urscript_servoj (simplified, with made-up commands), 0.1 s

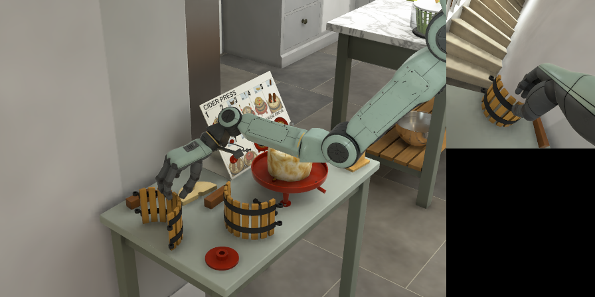R joints -7 28 65 51 -66 -68, 707 250 131, 14 31 -94, 40 85 34, 28, tips 19 33 149, 31 79 150, 8 80 150, -13 48 80. Torso joints 670. Base. Camera -279 1255 1072, 54 -68 -49, -79 -62 -2
servoj([-0.1167, 0.4884, 1.1399, 0.8959, -1.1488, -1.1902])
rq_move(193)
set_thumb([0.019, 0.033, 0.149])
set_index([0.031, 0.079, 0.150])
set_middle([0.008, 0.080, 0.150])
set_ring([-0.013, 0.048, 0.080])
set_torso([0.670])
set_base([0.000, 0.000, 0.0000])

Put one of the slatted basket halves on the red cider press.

servoj([-0.1169, 0.4908, 1.0963, 0.9099, -1.1223, -1.2268])
set_thumb([0.020, 0.033, 0.149])
set_index([0.030, 0.080, 0.150])
